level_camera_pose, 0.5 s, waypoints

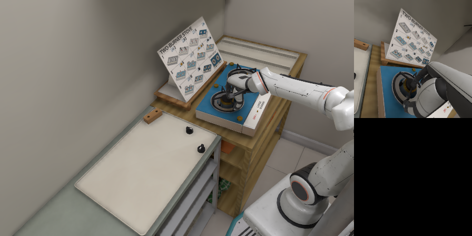R 196 819 898, -5 99 15, -28 -16 95, 31, tips 24 31 177, 23 103 178, 9 64 91, -15 60 80, -32 59 72. Base. Camera 942, -6 71 70, 100 8 0
R549705475495599515472484595031t500500500i500500500m500500500r500500500l500500500 B500500500

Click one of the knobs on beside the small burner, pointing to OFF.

R549699475495599516472483595031t498499500i499499500m500499512r500498511l501498509 B500499500
